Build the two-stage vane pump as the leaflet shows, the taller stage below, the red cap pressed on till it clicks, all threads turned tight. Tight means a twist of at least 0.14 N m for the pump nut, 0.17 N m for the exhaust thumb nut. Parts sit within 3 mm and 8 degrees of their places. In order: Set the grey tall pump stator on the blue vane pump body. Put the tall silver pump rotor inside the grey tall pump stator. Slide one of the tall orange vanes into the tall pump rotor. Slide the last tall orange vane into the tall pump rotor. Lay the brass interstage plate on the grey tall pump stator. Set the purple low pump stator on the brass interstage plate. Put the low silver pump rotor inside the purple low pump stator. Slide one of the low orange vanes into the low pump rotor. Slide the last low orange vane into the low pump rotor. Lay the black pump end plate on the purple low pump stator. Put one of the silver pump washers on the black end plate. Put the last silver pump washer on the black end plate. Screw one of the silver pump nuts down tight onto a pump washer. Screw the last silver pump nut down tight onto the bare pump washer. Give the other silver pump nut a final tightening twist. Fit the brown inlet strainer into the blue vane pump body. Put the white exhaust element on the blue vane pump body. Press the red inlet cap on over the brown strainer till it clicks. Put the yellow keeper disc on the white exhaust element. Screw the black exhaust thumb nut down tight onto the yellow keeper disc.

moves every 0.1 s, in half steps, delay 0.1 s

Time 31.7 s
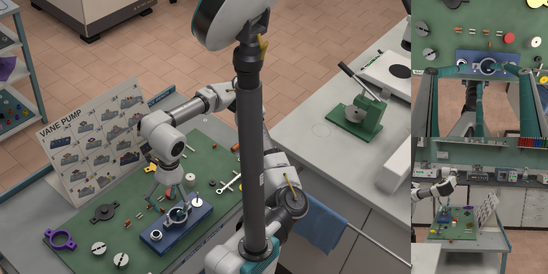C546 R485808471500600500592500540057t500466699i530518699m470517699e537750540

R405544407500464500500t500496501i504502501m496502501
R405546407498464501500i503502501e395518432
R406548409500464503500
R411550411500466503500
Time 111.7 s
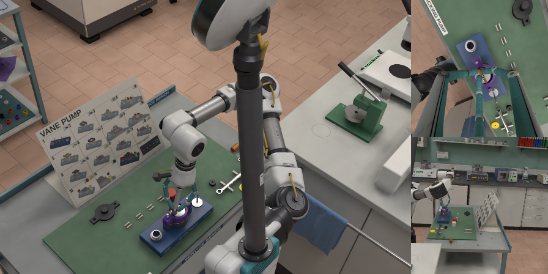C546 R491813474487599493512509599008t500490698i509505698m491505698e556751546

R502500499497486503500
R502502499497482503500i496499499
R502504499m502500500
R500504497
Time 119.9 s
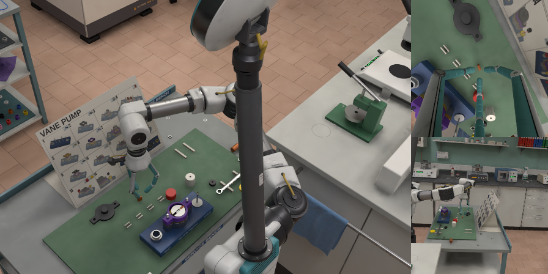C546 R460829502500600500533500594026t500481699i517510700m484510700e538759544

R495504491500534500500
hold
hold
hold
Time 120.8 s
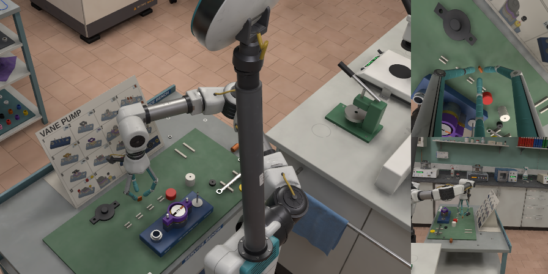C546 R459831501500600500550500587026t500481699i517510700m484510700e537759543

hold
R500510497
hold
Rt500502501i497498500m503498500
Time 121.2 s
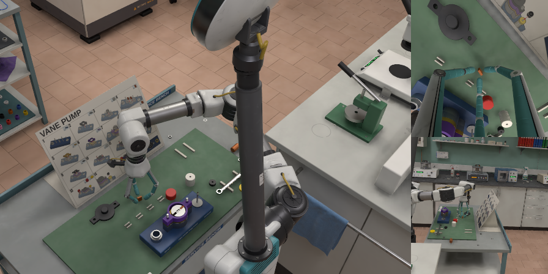C546 R459835501500600500550500586026t500481699i517510700m484510700e537761544

Rt500504501i495497500m504497500
Rt500505500i495497500m504497500
Rt500506500i495497500m505497500
Rt500506500i495497500m505498500
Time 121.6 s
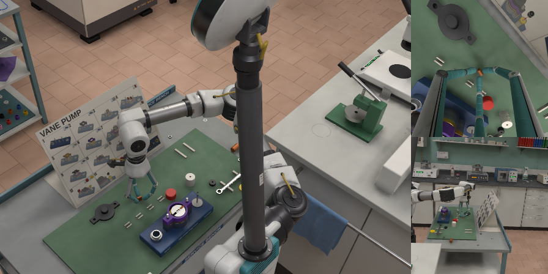C546 R459836501500600500550500587017t500485700i512507700m487507700e537761544

Rt500506500i495497500m505498500
Rt500501500i499499500m505497500
Rt500504498i494496497m505497498
R500496497t500505497i492495496
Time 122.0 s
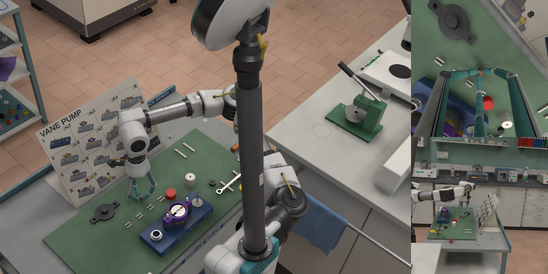C546 R459836501500600500550500587008t500490700i510506701m492504700e537761544

R500484497t500505498m503500498
R500470497t500503499i494496497m504501498
R500458497
R500456497i494495498m505501499
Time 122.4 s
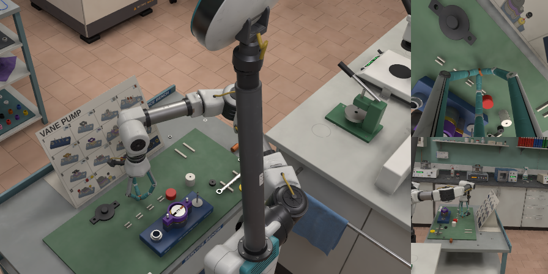C546 R459834501500600500550500587006t500492699i509506700m492503699e537761544

R500466497
hold
hold
Ri493496497m504498498
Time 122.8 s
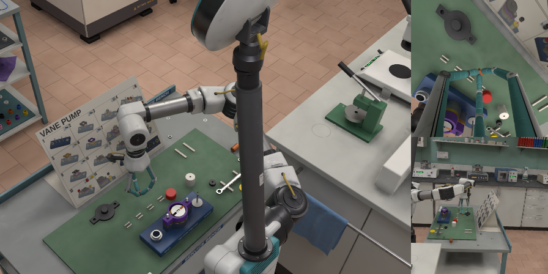C546 R459828501500600500550500587006t500492699i509506700m493504699e537758543

hold
hold
R512480487501498502500t500503499m504500499
R525464476503494503500
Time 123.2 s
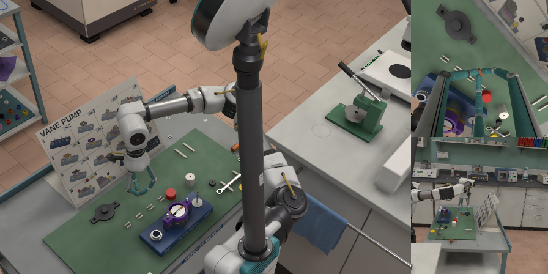C546 R459828501500600500550500587005t500492699i509506700m493502698e537758543

R546444458502486506500
R564436443504480507500
R579430430504474507500e546464505
R590430421504472507500i494495498m504501499e547458502
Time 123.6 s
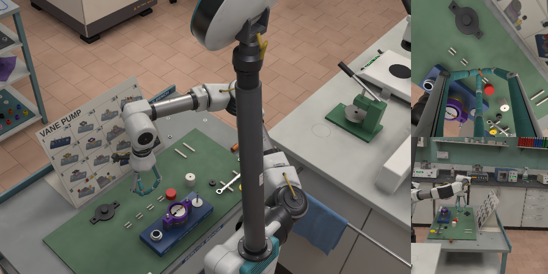C546 R465821496497600501545500589005t500492699i509506700m493502698e541755544

R594430417505470509500
R597438417503470510500
R593460421502472509500
R584488429501476507500
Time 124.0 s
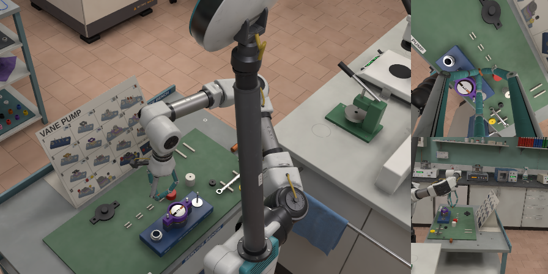C546 R479810484491600503530500595005t500492699i509506700m493503698e548748543

R561516445501484504500
R540532463e508506503
R522528479500496500500
hold
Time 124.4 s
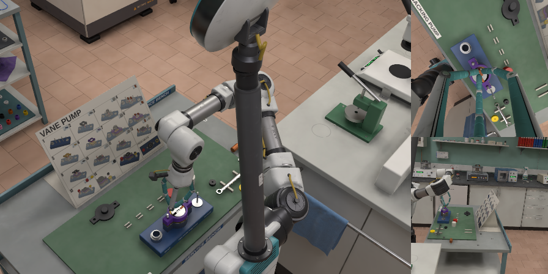C546 R490811474487599503520500598005t500492699i509506700m493503698e551746543

R505506493
hold
hold
hold
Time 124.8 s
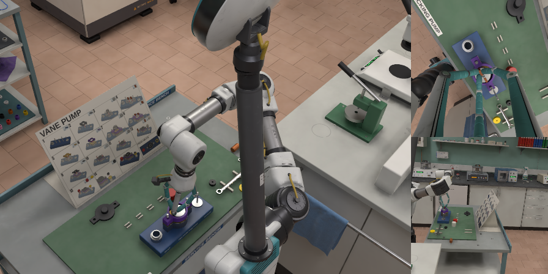C546 R491813473487599502519500598005t500492699i509506700m493503698e551746544

R500500497501494502500
R500502497501490502500i494494497m504502499
R500504497501490502500
R500504497i493496497m503499499
R500504497
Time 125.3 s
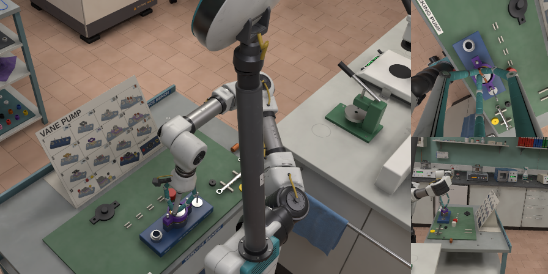C546 R491814473487599502515500599005t500492699i510505700m494504698e551747544

R500506497
R500508497
R500508497
R500506497
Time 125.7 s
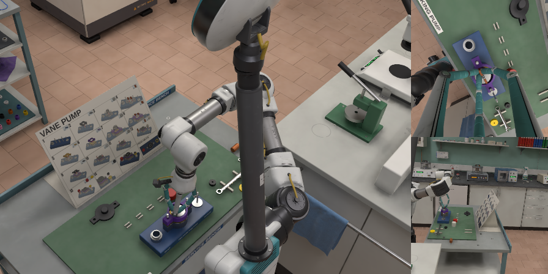C546 R491815473486599502514500599005t500492699i509506700m493502698e551748544

hold
hold
hold
R500500497t500506498i490493496m508498497
R499502496t500509497i487491495m512495496
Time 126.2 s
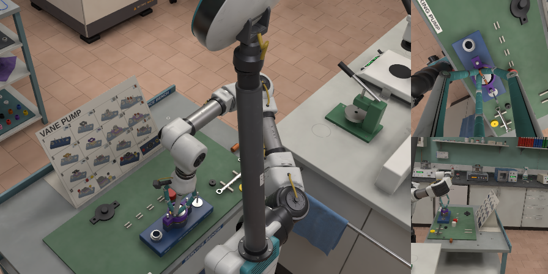C546 R491816473486599502514500599005t500492699i509506700m493502698e551748544

Rt500503499i496497498m504499499
R499502496t500498500i501500500m498501500
Rt500497500i501501500m497502500
Rt500497500i502501500m497502500
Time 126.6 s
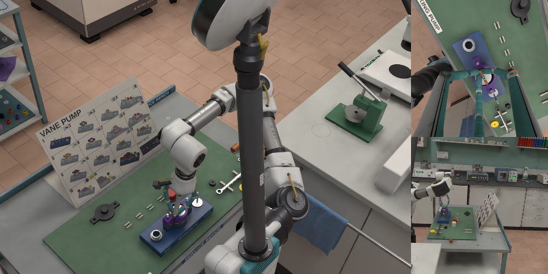C546 R491816473486599502514500599005t500492698i510506700m494502698e550749544

Rt500497501i502501500m497502501
Rt500496500i503502499m497502500
Rt500497500m496503500
Ri502501500
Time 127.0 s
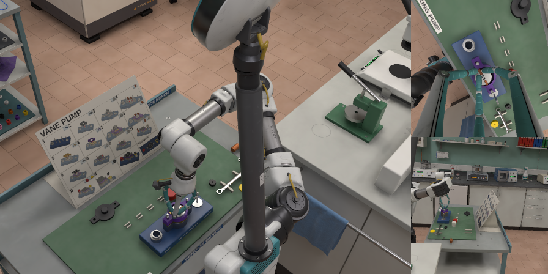C546 R491816473486599502514500599012t500488699i512508700m490504698e550749544

hold
R500494497m498501501
R500476497
R496454498t500496500i502501500m496503501
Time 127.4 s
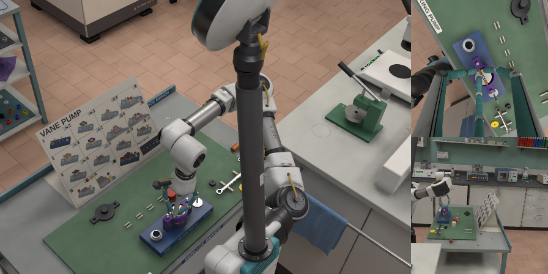C546 R491816473486599502514500599018t500486699i514509700m487506698e550749544

R476436502502500499500t500490501i507504500m492505501
R450436509500502497500i506503500
R415460517500502494500i504502500m496503500e459488483
R388492522499504493500e440502483
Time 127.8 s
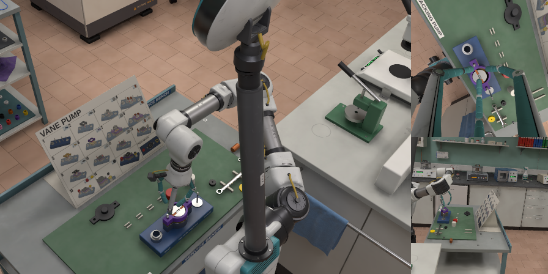C546 R487807474487599502514499599034t500477699i520512700m480511700e549746543

R373520527498504491500t500499500
R367538526498504491500
R369546528499504493500
R367550529499504493500
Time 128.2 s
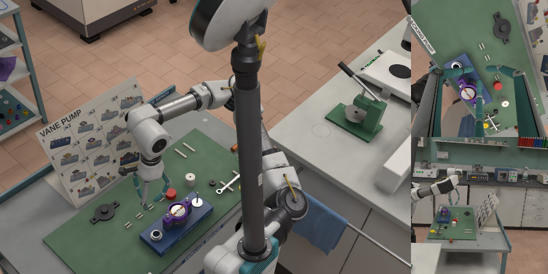C546 R467810479493600501516500599036t500476700i521512700m479512699e537747539

R367552529499506493500
R369554528499506493500e412534459
R377556526500504494500
R390556523500504494500
